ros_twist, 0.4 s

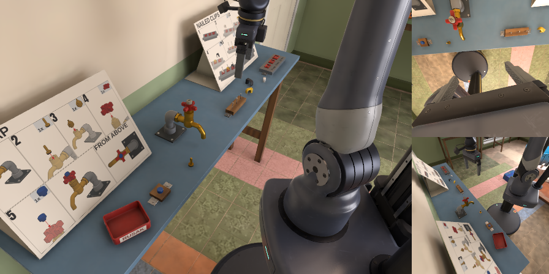R 216 -359 303, 0 0 -100, -32 -95 0, 110. Camera 352 394 686, -4 -75 -66, -100 1 6

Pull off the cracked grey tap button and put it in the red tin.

twist: {linear: {x: 0.196, y: 0.060, z: -0.053}, angular: {x: 0.01, y: -0.01, z: -0.41}}
gripper: {position: 0.110}
